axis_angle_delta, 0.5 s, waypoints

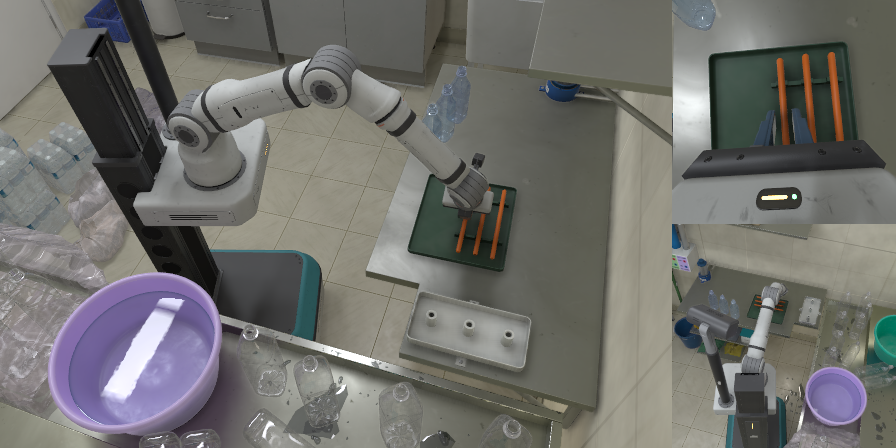R 711 -66 805, 13 48 -87, 97 -24 1, 23. Camera 526 -988 1892, -10 62 -78, 99 7 -8

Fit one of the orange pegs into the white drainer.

position: 0.2 0.9 -1.7; rotation: -0.63 -0.69 -0.36 0.1; gripper: 0.0
